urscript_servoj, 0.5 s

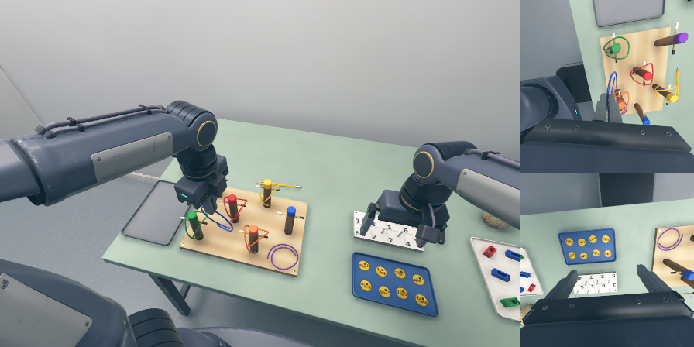R joints -15 12 -4 107 -20 66 20, 399 -197 1009, 0 0 -100, 0 100 0, 110. L joints -35 1 -21 112 -20 73 -83, 348 211 1047, 1 0 -100, 97 -23 1, 2. Torso joints 490. Base. Head 14 46. Camera 50 20 1505, 67 17 -72, 24 -97 0
servoj([-0.2697, 0.2163, -0.0779, 1.8617, -0.3568, 1.1595, 0.3529]) # right
rq_move(0) # right
servoj([-0.6061, 0.0142, -0.3706, 1.9486, -0.3502, 1.2711, -1.4467]) # left
rq_move(250) # left
set_torso([0.490])
set_base([0.000, 0.000, 0.0000])
set_head([0.2450, 0.8018])

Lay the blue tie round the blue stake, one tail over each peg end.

servoj([-0.6927, 0.1400, -0.2876, 1.7676, -0.2836, 1.3849, -0.9212]) # left
rq_move(255) # left
